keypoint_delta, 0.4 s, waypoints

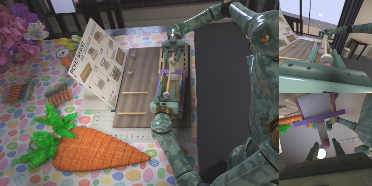R 13 849 946, -17 0 -98, 98 -1 -17, 45. L -20 848 765, 18 0 98, 98 1 -18, 45. Base. Camera 1011, -12 74 66, 99 16 0

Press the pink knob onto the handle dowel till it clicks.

R503500515500499500500499500 L498499488501501500501501500 B500500500
